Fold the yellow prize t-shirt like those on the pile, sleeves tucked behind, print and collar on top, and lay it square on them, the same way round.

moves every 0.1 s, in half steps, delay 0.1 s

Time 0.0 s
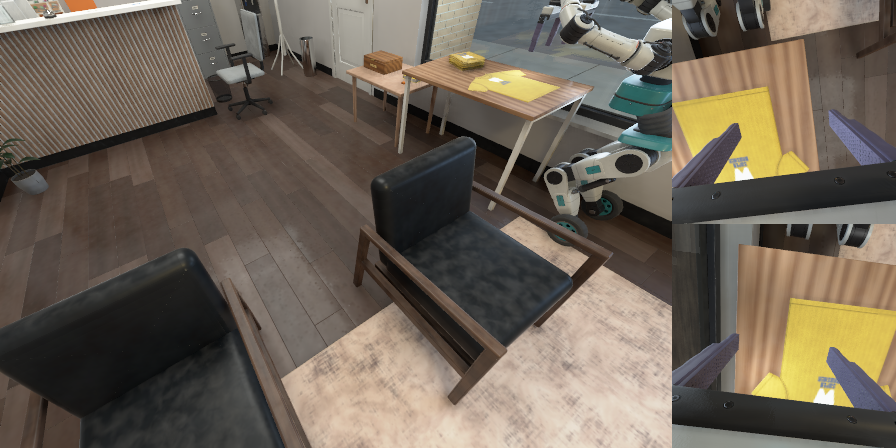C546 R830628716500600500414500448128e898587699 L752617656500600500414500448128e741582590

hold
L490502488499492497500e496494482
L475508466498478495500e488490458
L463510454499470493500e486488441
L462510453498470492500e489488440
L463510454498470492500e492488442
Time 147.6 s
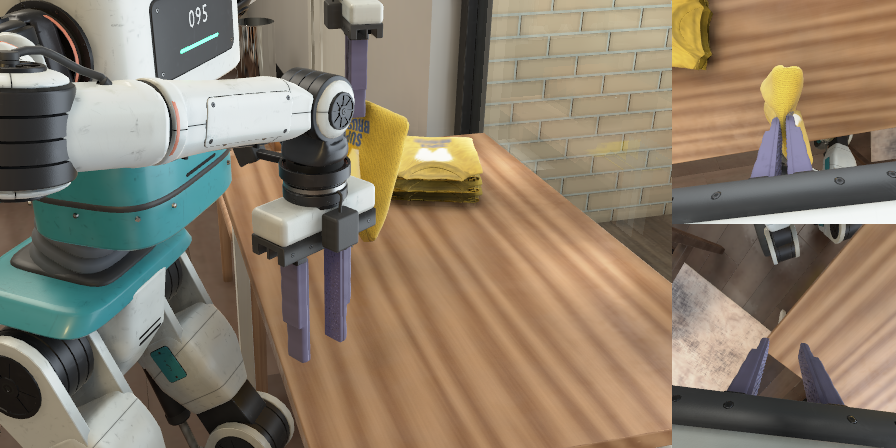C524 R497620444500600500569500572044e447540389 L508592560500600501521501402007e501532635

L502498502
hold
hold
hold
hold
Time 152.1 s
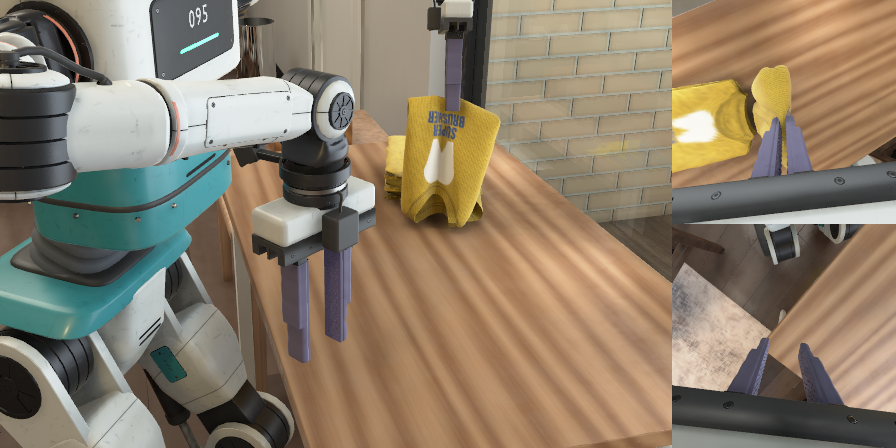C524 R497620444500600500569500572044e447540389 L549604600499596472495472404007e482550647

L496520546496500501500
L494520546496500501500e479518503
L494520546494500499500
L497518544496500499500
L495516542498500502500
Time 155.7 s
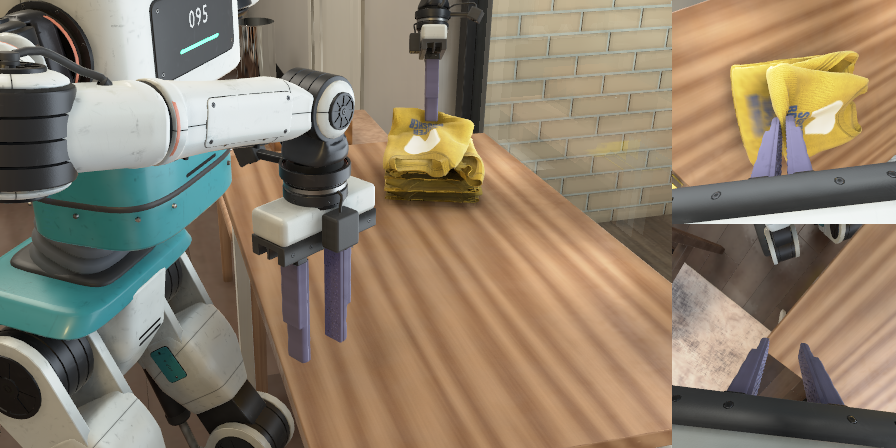C524 R497620444500600500569500572044e447540389 L546626651499592461496461408007e479552648

hold
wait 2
L501504506
L502508513
L502512514
L501514516
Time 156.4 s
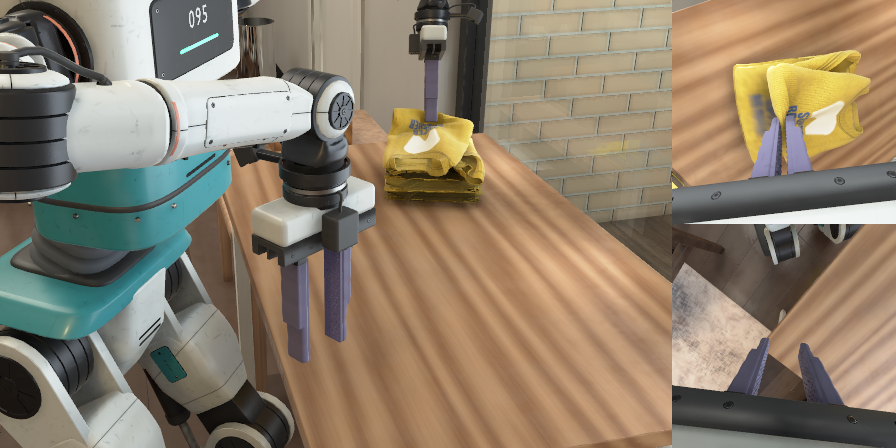C524 R497620444500600500569500572044e447540389 L547627653499592461496461408007e481552647

L501518516
L501518516
L502518514
L502518514
L502516513
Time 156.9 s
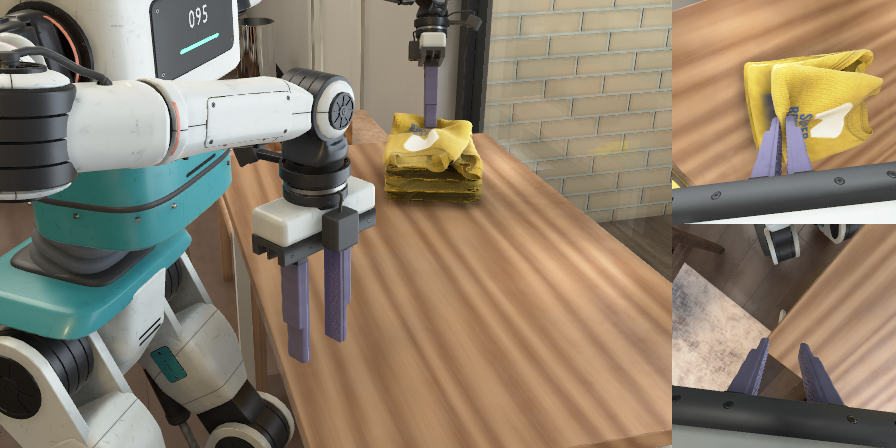C524 R497620444500600500569500572044e447540389 L547632657499592461496461408007e486551645

L500514510
L501510506
hold
hold
hold
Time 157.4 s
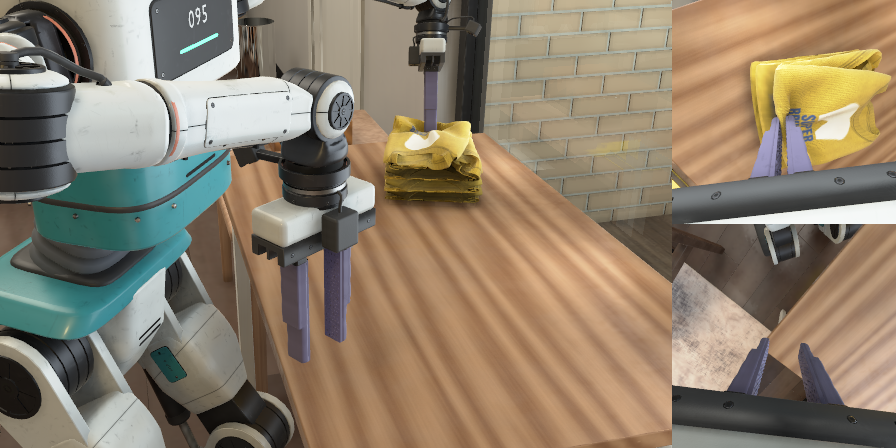C524 R497620444500600500569500572044e447540389 L547634659499592461496461408007e489551644

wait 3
L499500504506500501505
L499496506512500500515
L501496508518500499500
L500498512522500500527
L502498514522500500500
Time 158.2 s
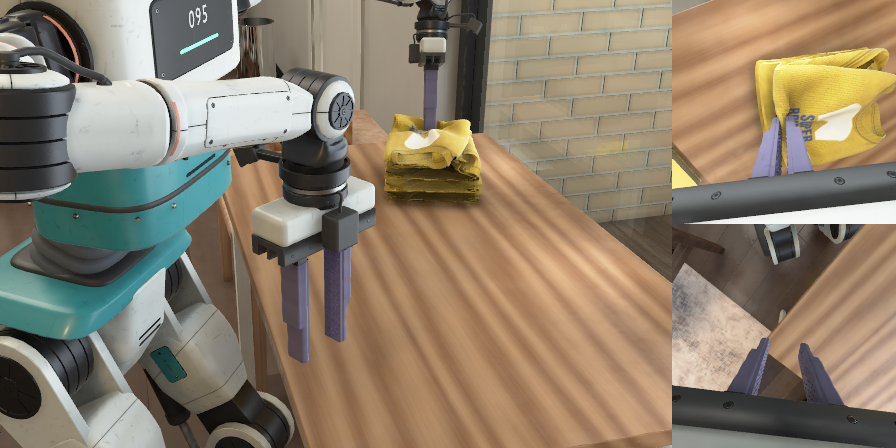C524 R497620444500600500569500572044e447540389 L547633661498596473496473404026e482552647

L502498514523500498518
L501500516521500497500
L501498518518500499506
L503498521516500499500
L502498523514500498500
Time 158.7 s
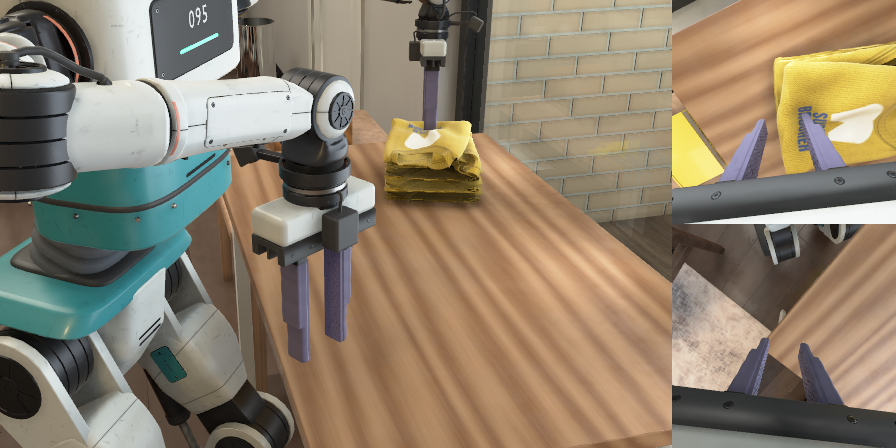C524 R497620444500600500569500572044e447540389 L547633665500600491495491400050e477553649

L500498522512500500500
L501498518510500500500
L501498516506500499500
L499496518504500501500
L499490516
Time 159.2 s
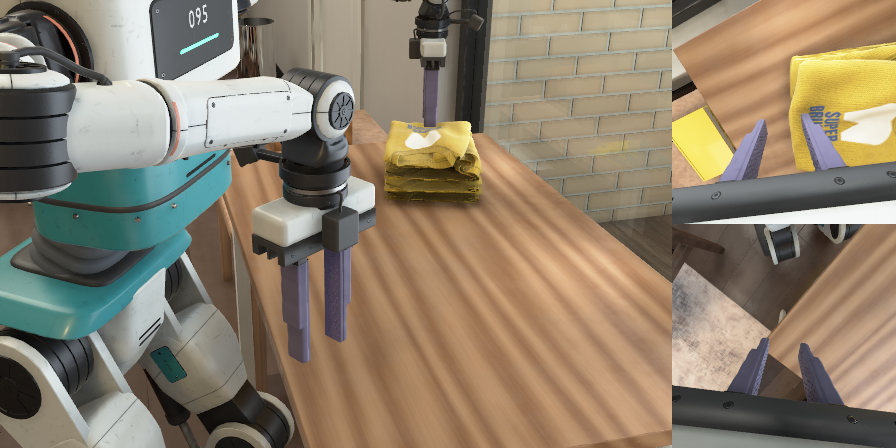C524 R497620444500600500569500572044e447540389 L548632671500600499495499400050e477553649

L500482512
L501468506
L500454500
L500446488
L500442474
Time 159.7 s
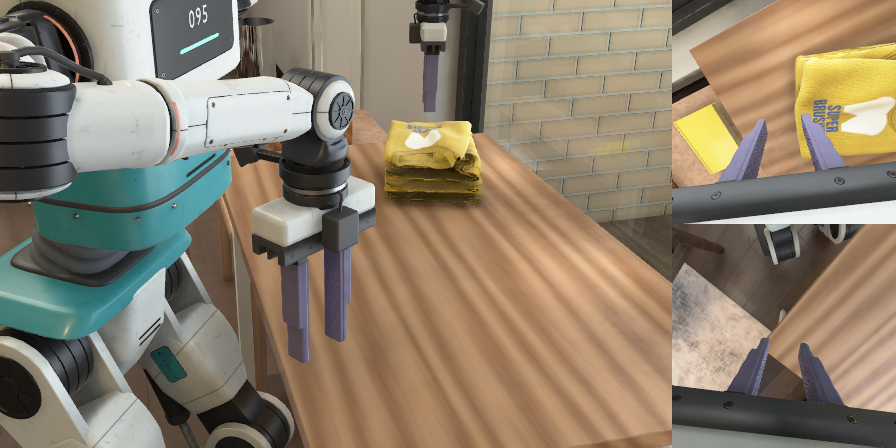C524 R497620444500600500569500572044e447540389 L548622671500600500495500400050e476553649

L503444460
L506448450
L510458441
L515466436
L515476434
